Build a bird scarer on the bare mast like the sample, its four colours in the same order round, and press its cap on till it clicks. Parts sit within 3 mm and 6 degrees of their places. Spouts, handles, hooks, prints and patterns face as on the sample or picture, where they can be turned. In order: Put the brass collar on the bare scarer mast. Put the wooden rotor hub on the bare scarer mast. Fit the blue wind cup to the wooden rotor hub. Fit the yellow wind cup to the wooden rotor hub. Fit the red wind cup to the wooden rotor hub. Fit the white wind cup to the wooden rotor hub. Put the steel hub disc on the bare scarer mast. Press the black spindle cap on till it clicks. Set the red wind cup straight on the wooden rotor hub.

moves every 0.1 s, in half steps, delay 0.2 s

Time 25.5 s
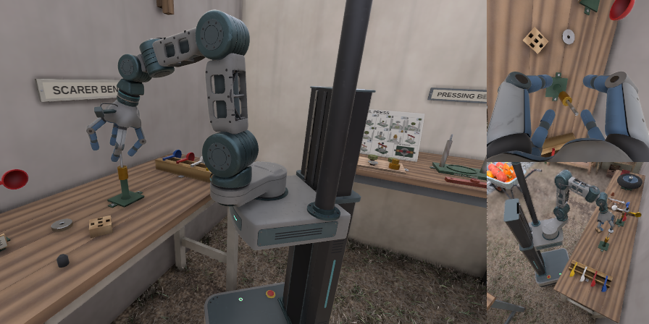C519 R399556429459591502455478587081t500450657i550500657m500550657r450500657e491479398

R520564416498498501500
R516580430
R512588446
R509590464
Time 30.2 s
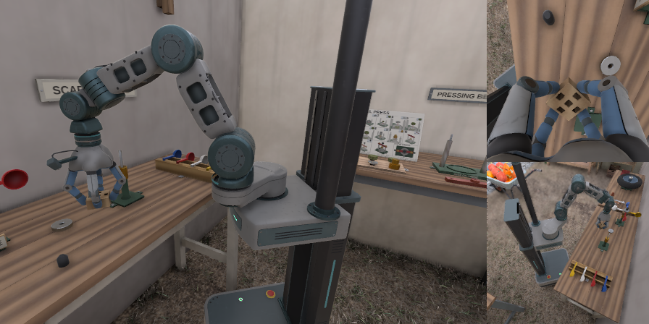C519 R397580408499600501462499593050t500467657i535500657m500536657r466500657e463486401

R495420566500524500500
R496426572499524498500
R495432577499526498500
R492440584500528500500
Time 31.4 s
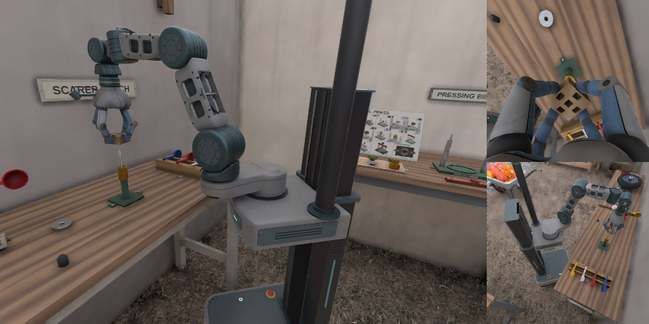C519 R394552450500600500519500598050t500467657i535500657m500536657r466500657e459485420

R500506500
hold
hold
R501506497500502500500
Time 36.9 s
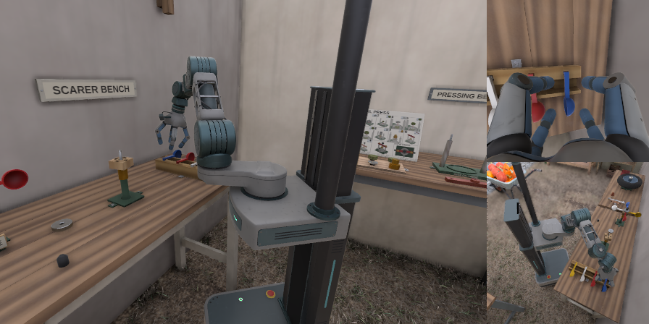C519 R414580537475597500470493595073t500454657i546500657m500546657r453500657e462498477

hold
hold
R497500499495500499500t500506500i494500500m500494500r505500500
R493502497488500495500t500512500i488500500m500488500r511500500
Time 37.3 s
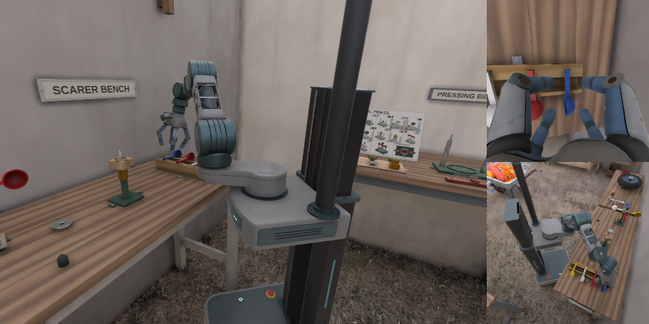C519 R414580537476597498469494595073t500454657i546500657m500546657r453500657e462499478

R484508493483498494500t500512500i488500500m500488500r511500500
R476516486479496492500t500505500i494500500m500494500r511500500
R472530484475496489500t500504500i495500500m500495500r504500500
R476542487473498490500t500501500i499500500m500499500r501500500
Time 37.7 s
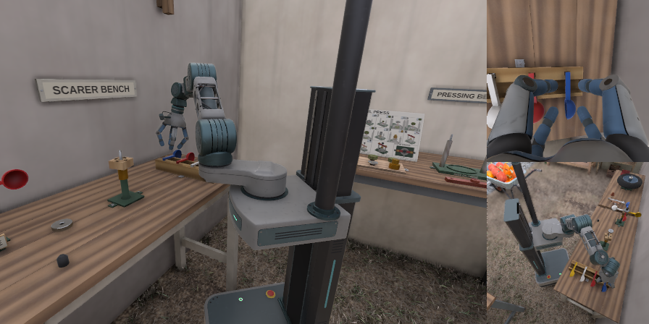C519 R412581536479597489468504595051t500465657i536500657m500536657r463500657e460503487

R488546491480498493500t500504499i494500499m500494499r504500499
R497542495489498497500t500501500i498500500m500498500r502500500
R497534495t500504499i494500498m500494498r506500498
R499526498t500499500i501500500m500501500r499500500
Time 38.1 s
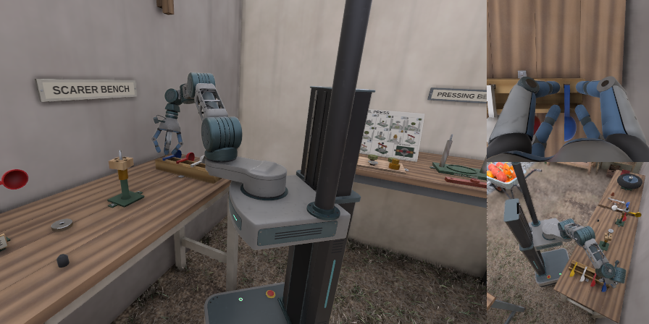C519 R408590533487595473467521592044t500468657i532500657m500532657r468500657e458511500

R501514502t500499501i501500501r499500501
Rt500499501i502500501m500502501
hold
hold
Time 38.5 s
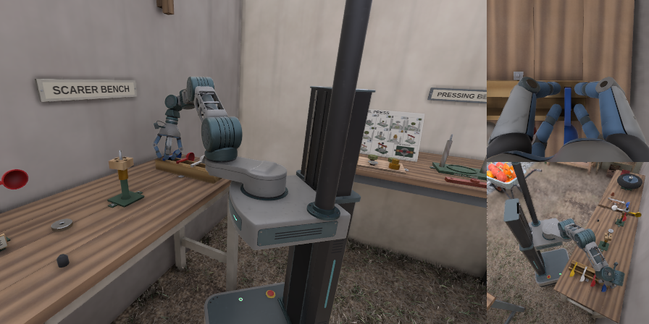C519 R408594532486595472467522592044t500468658i531500657m500531657r468500657e457512500

R501498502t500507500i494500500m500495500r506500500
Rt500513500i488500500m500488500r512500500
R501498502t500513500i488500500m500488500r512500500
Rt500506500i488500500m500488500r512500500
Rt500506500i495500500m500495500r506500500
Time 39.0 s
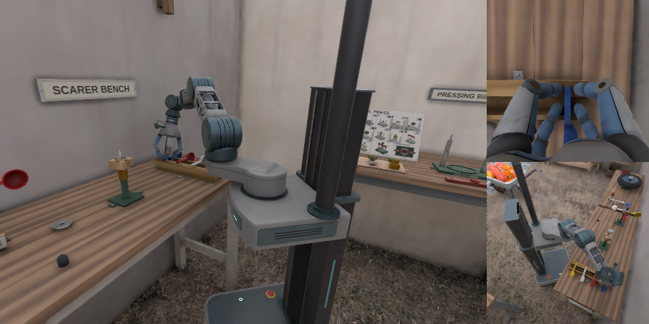C519 R408594533486595472467522592027t500478658i524500658m500524657r476500658e457512500

Rt500502499i499500499m500499499r502500499
Rt500506497i493500496m500491495r510500495
Rt500510494i485500491m500482490r518500490
Rt500513492i481500488m500477487r523500486
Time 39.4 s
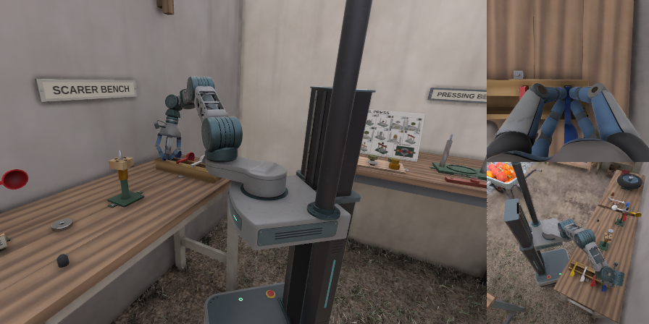C519 R408594533486595472467522592017t500484657i517500657m500520658r480500658e457512500

R500496500t500512493i482500489r522500487
R500482500m500479489r521500488
R500464500
R501452497m500480489
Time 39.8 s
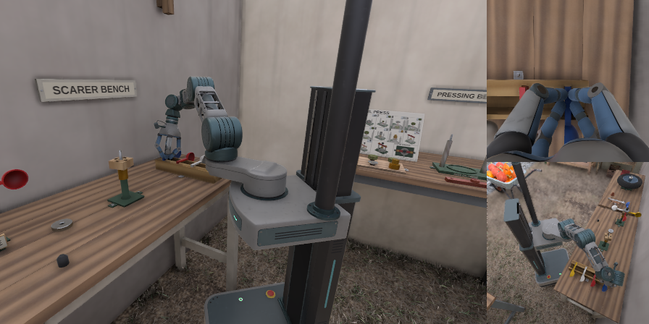C519 R408593533486595472467522592012t500486656i514500656m500518657r483500657e457512500

R499444487501498502500t500511494
R494440459501494506500
R490438432501492509500
R486442410501492509500
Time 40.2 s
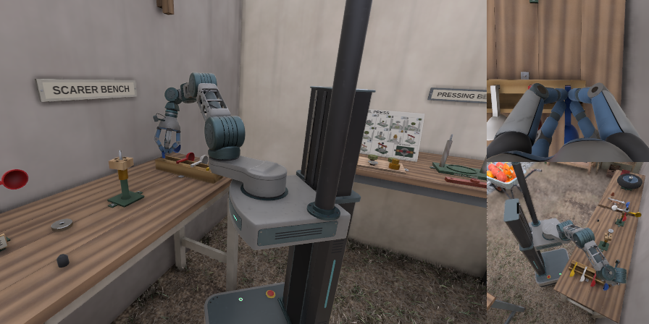C519 R408582531486595473466521592012t500486656i514500656m500518657r483500657e460505498

R485450404502492508500
R485456400501492506500
R484460398500490504500
R485464400498490501500e499474424
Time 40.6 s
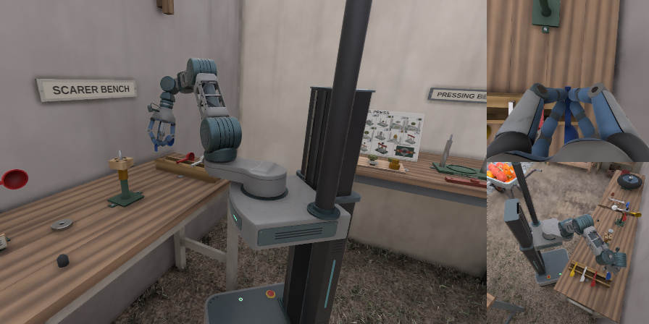C519 R405571512481595474459517590012t500486656i514500656m500518657r483500657e461493479

R484466398497492499500
R482468395496492498500
R483472396495490496500
R482476399494488494500
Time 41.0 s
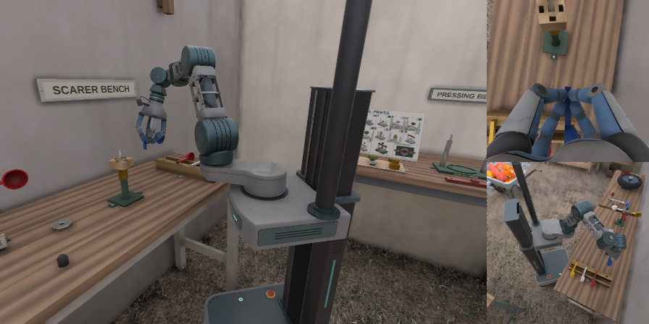C519 R401563490481594472453516587012t500486656i514500656m500518657r483500657e461487463

R483482401491488493500
R485488416490488492500i481500489r520500489
R487496435491488493500
R492508463494492494500
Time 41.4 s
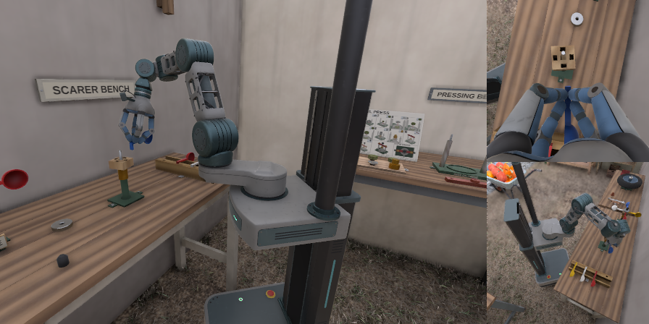C519 R397558468488593467447522582012t500486656i514500656m500518657r483500657e458485456

R497516483
R500512496
R500504500498500501500
hold
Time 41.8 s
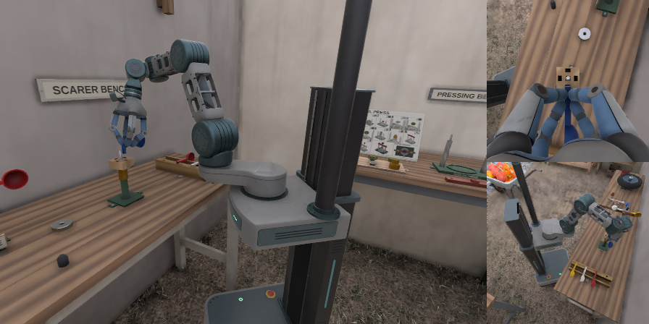C519 R396559460493593463444527578012t500486656i514500656m500518657r483500657e456486456

hold
R500506500502500503500i480500488
R502514499505502504500
R502518496
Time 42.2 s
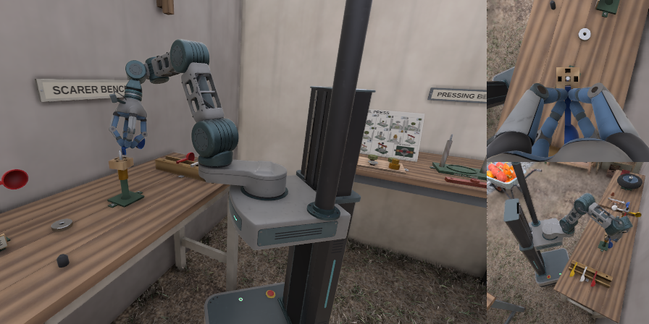C519 R396560461492593463444527578012t500486656i514500656m500518657r483500657e457486455

R502518499503500501500
R499512503
hold
hold
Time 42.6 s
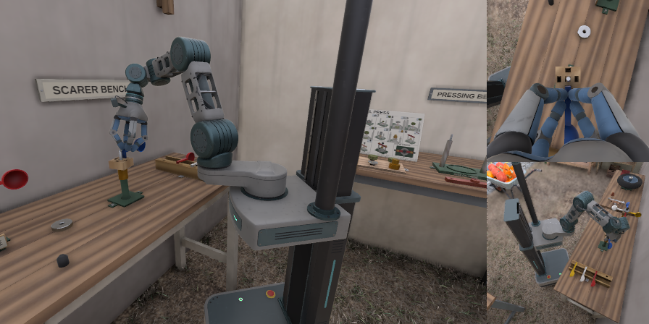C519 R396563460490593465444524579012t500486656i514500656m500518657r483500657e458485452

R497506499506500499500
R497512499510500497500
R499516498511500498500
R499520498511500498500
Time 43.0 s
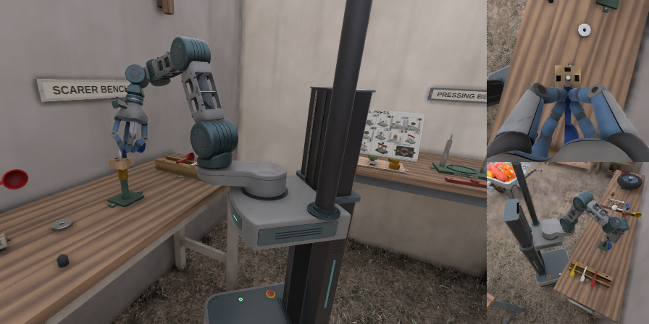C519 R396564461491594467444522580013t500486656i514500656m500518657r483500657e458485449

R499522498511500496500
R497522499511500496500
R497522499510500497500i480499487r520499489
R500520500508502498500
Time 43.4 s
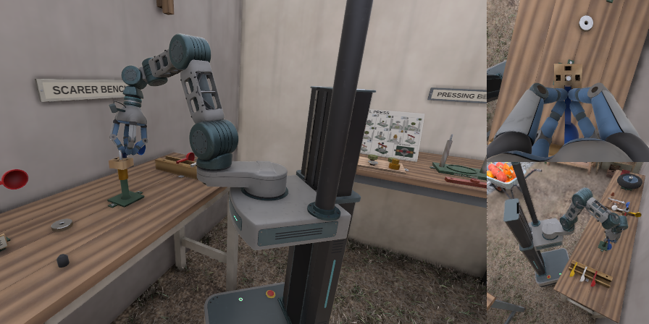C519 R396567460492596473444518581013t500486656i514500655m500518657r482500657e458484444

R501520502e498504480
R499524503t500512494i482500490m500479488r521500488
hold
R499522503497500499500
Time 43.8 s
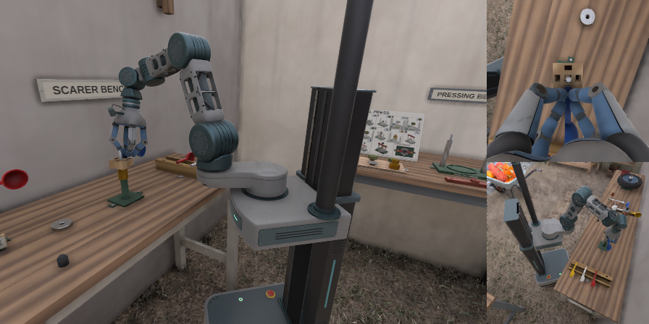C519 R396568460492597477444515581013t500486655i514500655m500518657r483500657e458484442

R499514503490502499500
R500504504486502499500
R500502504489500502500
R499502503
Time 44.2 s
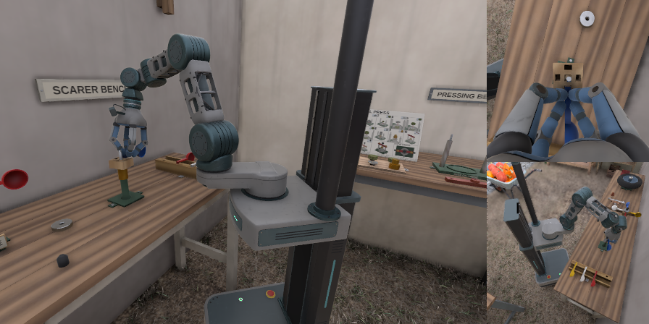C519 R396568461492596472444519581012t500486655i514500655m500518657r483500657e457485446

hold
R498502501
Rt500509496i486500493m500484492r516500492
R500500500t500503499i495500498m500494498r506500498
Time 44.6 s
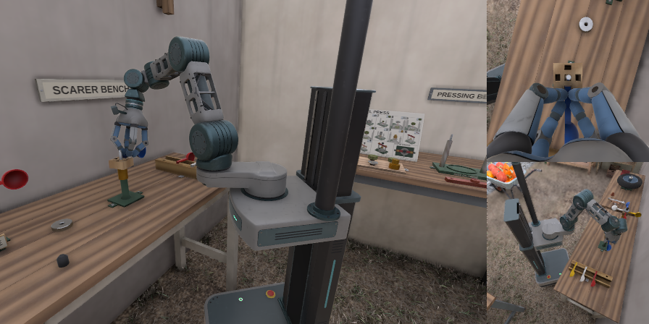C519 R396568461491594468444521580012t500486656i514500655m500518657r483500657e457486448

Rt500499500i501500500m500501500r499500500
R500500500t500497500i504500500m500503500r497500500
R498500501t500494500i506500500m500505499r495500499
R498496501t500483501i516500501m500513499r487500499
R500490500t500484502i514500502m500514500r487500500
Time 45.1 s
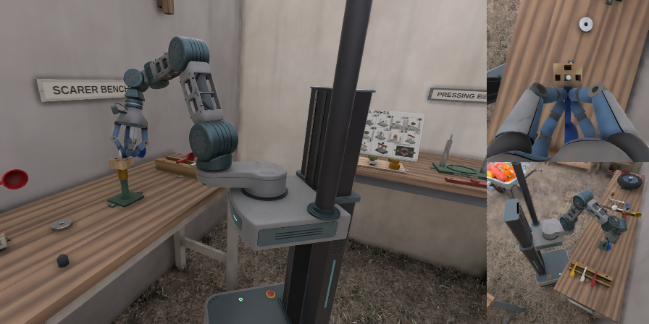C519 R396568461491594469444521580017t500484655i516500655m500521657r480500658e457486447

R502476499t500490501m500508500r492500500
R504464502502500499500t500498501m500502501
R516452511506504499500r501500500
R536446521513508499500
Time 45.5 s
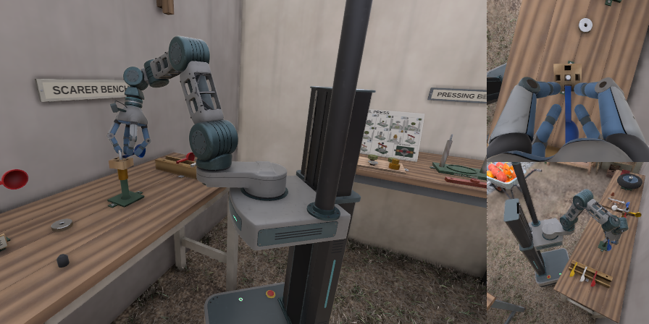C519 R396564461491595469444521580045t500468657i530500657m500533657r468500657e458485448

R560452534522510501500m500499500
R577468543527510503500
R586486547529510502500
R590498549529510502500
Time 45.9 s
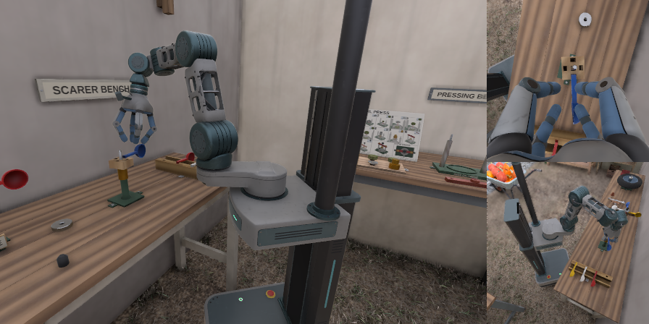C519 R406554467489598481449510585044t500469658i531500657m500532658r469500657e469480437

R590506554526508501500
R590512554523508500500
R588520555519508500500
R587524553514508501500
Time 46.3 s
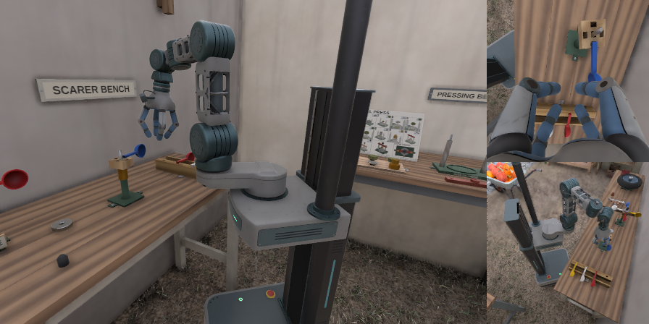C519 R424554478486599501455493589044t500469658i531500657m500532658r469500657e480479422

R586526556509508499500
R585530554506508499500
R584536552502508499500
R583540551499508498500
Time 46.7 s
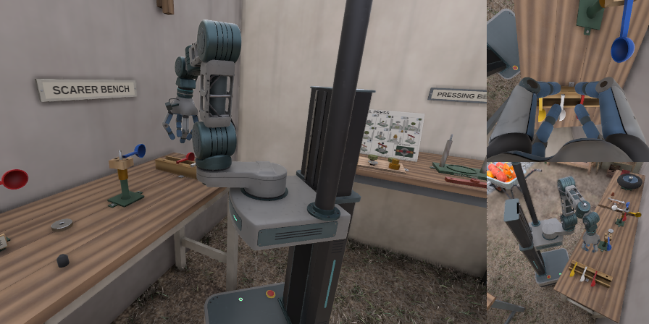C519 R443559490485598510460484590044t500469658i531500657m500532658r469500657e481480420

R579544551499508498500
R574548547500508500500
R563552539500508500500
R551552530500508500500
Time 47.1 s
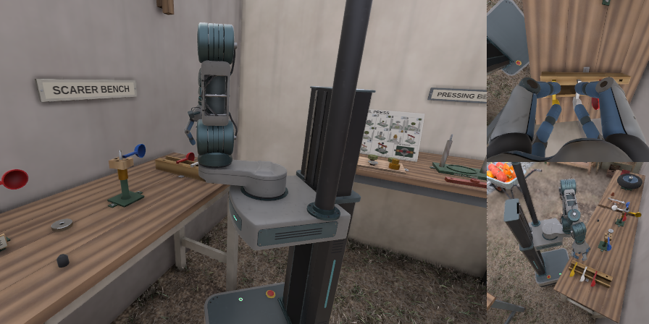C519 R461568501485598511465485593044t500469658i531500657m500532658r469500657e479480429

R529544518
R514532508
R505518501
hold
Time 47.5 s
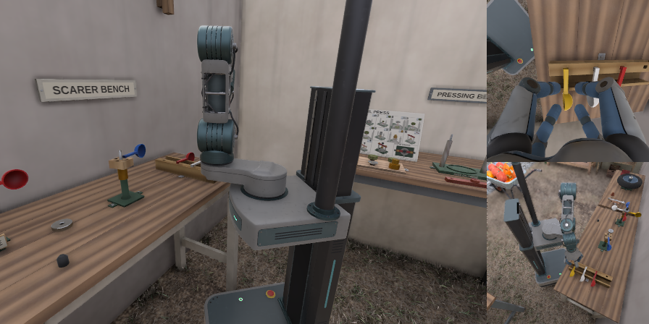C519 R470578507485598511469485594044t500469658i531500657m500532658r469500657e479479438

R500500500500502500500
hold
hold
R497500499495500499500
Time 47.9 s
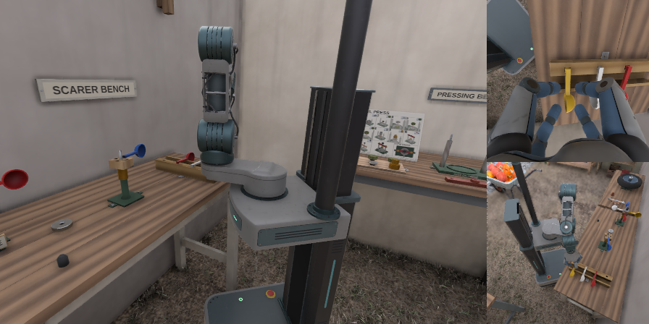C519 R470580507485598511470485594044t500469658i531500657m500532658r469500657e479479438

R496500500488498500500
R493502500481498500500
R489506497477498500500
R485516495469498500500
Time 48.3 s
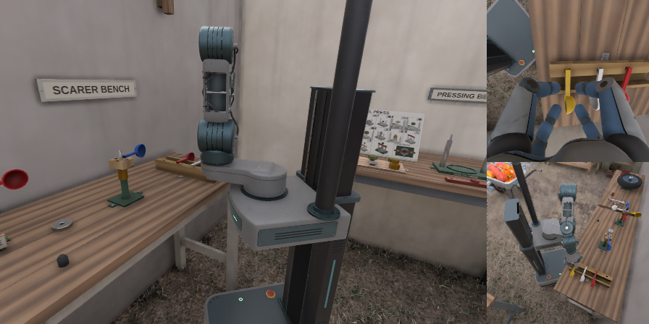C519 R470580507486599505469490595044t500469658i531500657m500532658r469500657e480479443

R485524495468498501500
R486532496469498499500
R489536497475498501500
R492538498484498500500
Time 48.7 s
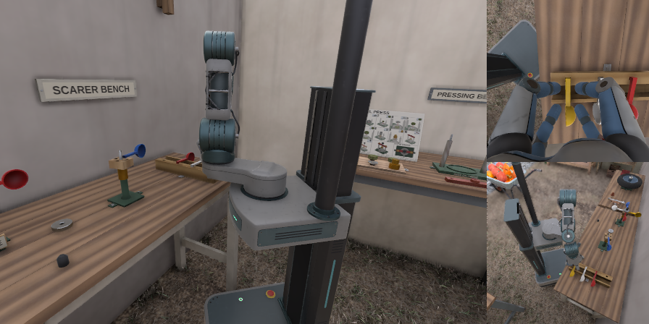C519 R467584505486598483468511594044t500469658i531500657m500532658r469500657e480481459

R497536499491500501500
R499530498
R500524500
hold
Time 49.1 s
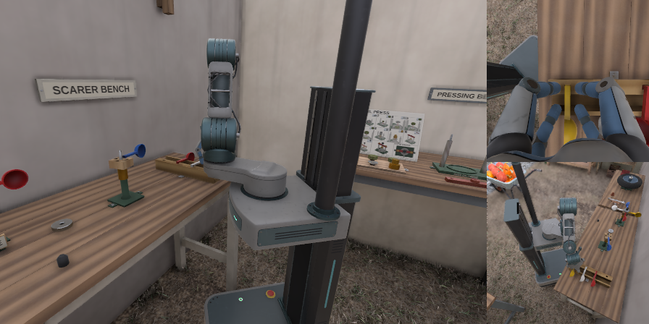C519 R465592504486595472467522592044t500469658i531500657m500532658r469500657e480483469

R500504500
hold
hold
R500498500t500506500i495500500m500494500r505500500
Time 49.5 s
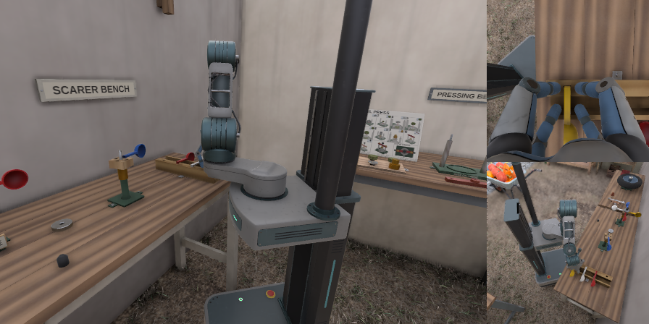C519 R465594504486595472467522592044t500469658i531500657m500532658r469500657e480484470

R500496500t500512500i489500500m500488500r511500500
Rt500513500i489500500m500488500r511500500
Ri488500500m500488500r511500500
Rt500506500i495500500m500494500r505500500
Ri495500500m500500499r499500500
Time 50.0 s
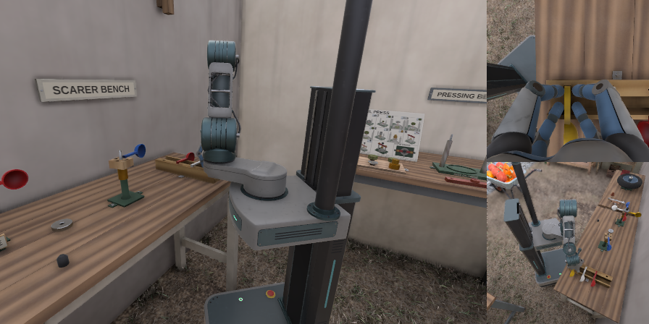C519 R465594504486595472467522592021t500481658i521500657m500521658r479500657e480484469

Rt500505497i494500497m500491495r508500496
Rt500509494i486500492m500482490r517500491
Rt500512492i481500488m500476487r524500487
R500496500r522500488
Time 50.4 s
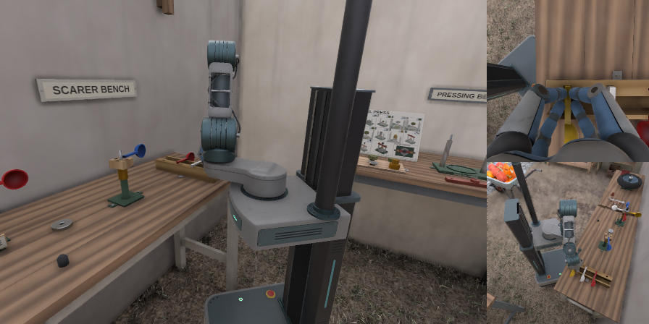C519 R465594504486595472467522592013t500486657i514500656m500519657r481500657e480484469

R500482500m500479488
R500466500r520500489
R499454498
R498446497500504500500
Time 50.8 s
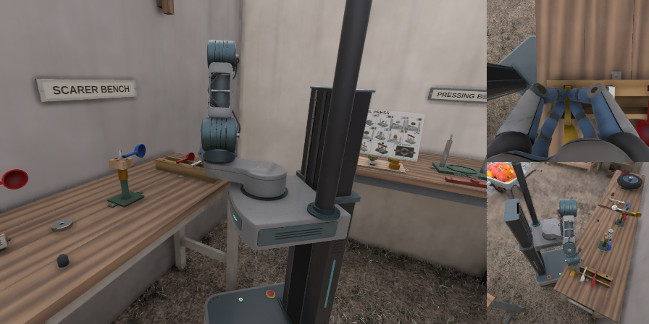C519 R465591504486595473467522592012t500486656i514500656m500517657r482500657e480483467

R488444488502514499500
R479444480503526498500
R466446467503532498500
R458448457502534499500
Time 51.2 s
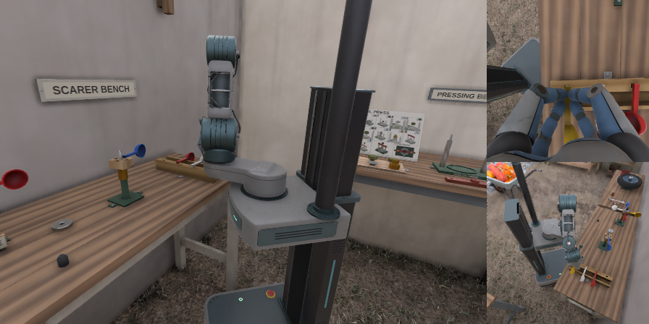C519 R463580503485596475474521594012t500486656i514500656m500517657r482500657e480480457

R450452451502536499500
R442454446502538499500
R434458439501536502500
R431462434499536503500
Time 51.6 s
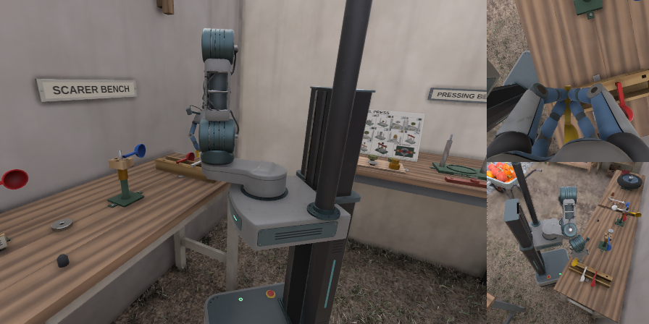C519 R454569494481596482500518598012t500486656i514500656m500517657r482500657e479479439

R428466433499536503500t500512494i481500488m500479489
R426470430499536503500
R425474428500536504500
R426478430500536504500
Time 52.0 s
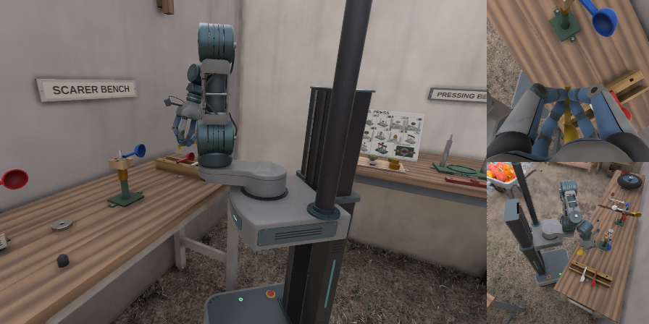C519 R438560480476596489526518595012t500486656i514500656m500517657r482500657e480479424

R427482432499536505500
R428486433499536505500
R433490438500536507500
R440494442500536507500
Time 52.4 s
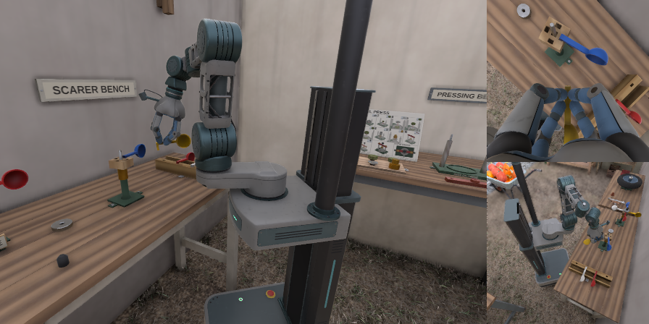C519 R422556465471596496550519585012t500486656i514500656m500517657r482500657e484480413

R447498450498536508500
R454504458498536508500
R466508467498530508500
R477512477500524507500i480499487m501480489r520499489
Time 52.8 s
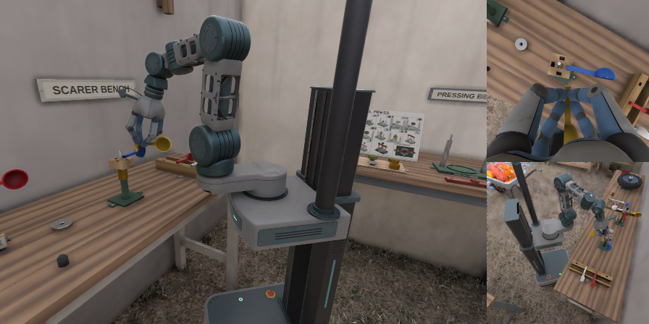C519 R409555453466594503570523568012t500486656i514500656m500517657r482500657e487479408

R487518487499514505500
R493522492499506503500
R496516498
hold
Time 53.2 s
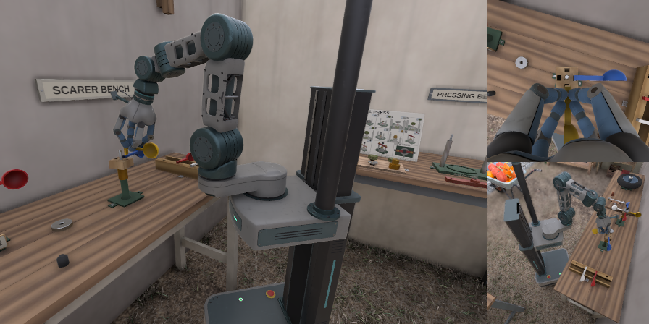C519 R405558448463593507578527556012t500486656i514500656m500517657r482500657e488479407

hold
hold
R498502501500500496500
R498506501499500491500
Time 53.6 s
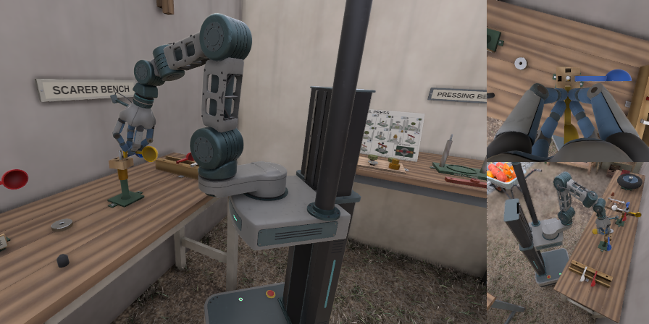C519 R405560448463593507578527556012t500486656i514500656m500517657r482500657e487479407

R496510500499498491500t500511494i480499486m501480489r520499489
R498512501499498494500i480499486m501480489r520499489
R500512500500500496500i480499486m501480489r520499489
R500514500i480499486m501480489r520499488
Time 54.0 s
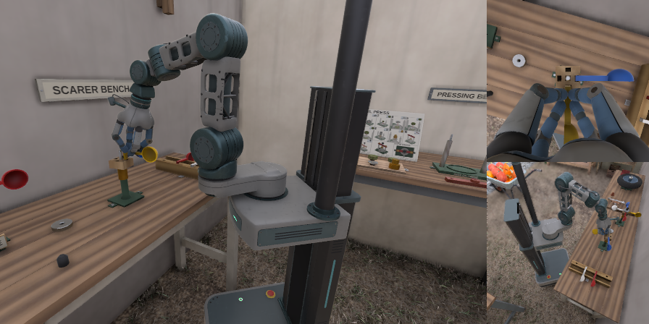C519 R404562448468595507579523557012t500486656i514500656m500517657r482500657e484479410

Ri480499487m501480490r520499489
Ri480499487m501480489r520499489
R501504502i480499487m501480489r520499489
Ri480499487m501480489r520499489
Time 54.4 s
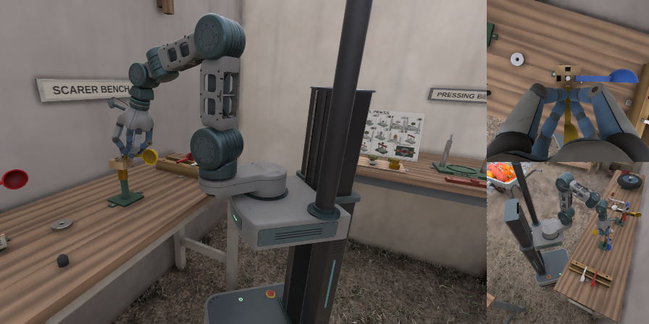C519 R404563448469595507579522557012t500486656i514500655m500517657r482500657e484479410

Ri480498487m501480489r520498488
Ri480498487m501480489r520498488
R500508500498500497500i480498487m502480489r520498488
R500512500496500493500i480498487m502480489r520498489
R500516500495502491500i480498487m502480489r520498489
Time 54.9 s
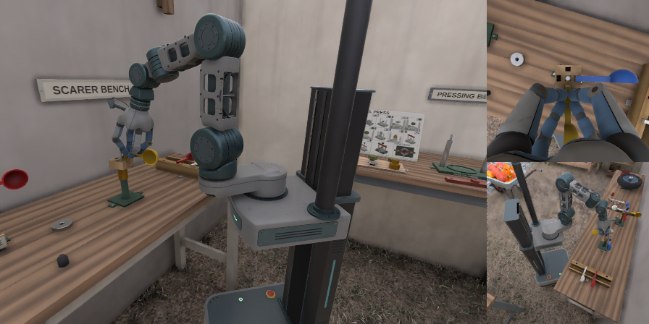C519 R404563448469595507579522557012t500486656i514500655m500517657r482500657e483479410

R500520500497502490500i480498487m502480489r520498489
R500522500499500491500i480498487m502480489r520498488
R500522500499500491500i480498487m502480489r520498488
R500522500498500492500i480498487m502480489r520498488
